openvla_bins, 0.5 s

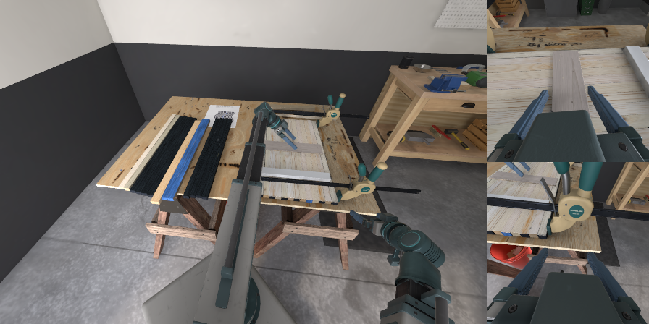R 439 189 695, 9 -7 99, 99 8 -9, 80. L 264 -103 1014, 72 59 38, -12 63 -76, 80. Camera 682, 0 -72 -69

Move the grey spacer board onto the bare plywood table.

128 128 128 128 128 128 255 129 137 132 129 118 141 255
